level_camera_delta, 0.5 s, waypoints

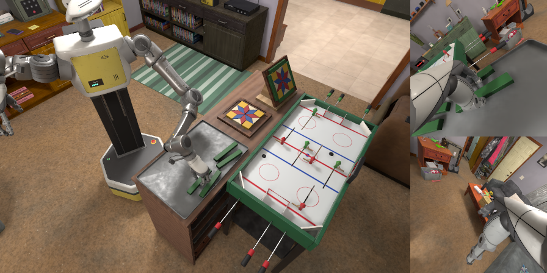R -734 692 650, 0 100 0, 5 0 -100, 104, tips 9 -10 133, 25 112 135, 7 113 135, -11 113 131. L -27 1104 621, 2 100 -1, -81 2 59, 22, tips 15 -31 134, 26 -69 135, 7 -70 135, -10 -44 67. Base. Camera 1129, 0 77 64, 100 0 0

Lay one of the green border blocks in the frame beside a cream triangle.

R500500500 L503480505501499501485t501493498i500502499m500504499r500499496 B500500500
